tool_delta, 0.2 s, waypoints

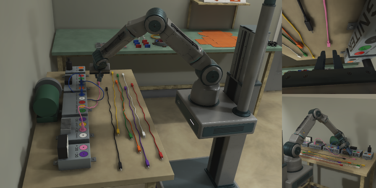R -208 712 1516, -12 76 63, -98 0 -19, 19. Base. Camera 1580, 2 48 88, 100 -5 0

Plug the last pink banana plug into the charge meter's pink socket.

R505501528502500502500 B500500500
